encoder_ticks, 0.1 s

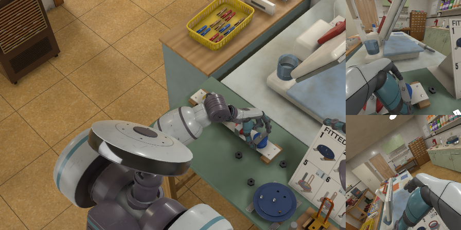R joints 58 75 -7 131 -110 62 -77, 618 -284 1386, 43 77 -47, 87 -50 -2, 119, tips 21 -14 152, 30 130 154, 6 130 155. L joints 38 23 -25 109 35 -68 40, 690 41 870, -3 -51 -86, -100 6 0, 53, tips 22 -7 154, 21 -105 155, 9 -55 80. Torso joints 504. Camera -258 -520 2547, 39 44 -81, 68 -73 -6
2707,2903,1966,3543,801,2752,1177,119,21,-14,152,30,130,154,6,130,155,2479,2311,1768,3286,2444,1279,2499,53,22,-7,154,21,-105,155,9,-55,80,504

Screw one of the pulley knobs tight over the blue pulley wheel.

2705,2904,1967,3543,801,2750,1176,119,21,-14,152,30,130,154,6,130,155,2503,2301,1746,3302,2411,1235,2513,64,22,0,154,21,-115,155,9,-54,89,505
